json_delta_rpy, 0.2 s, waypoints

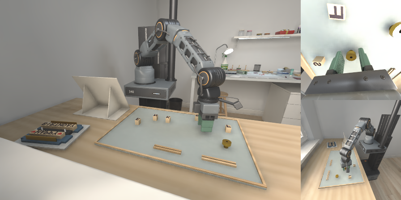R 462 402 32, 0 0 -100, 97 23 0, 41. Base. Camera 996 361 312, -89 -31 -33, -32 95 -1

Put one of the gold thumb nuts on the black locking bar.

{"arm": {"position": {"x": 0.0, "y": 0.0, "z": 0.1}, "grip": 0.01}}
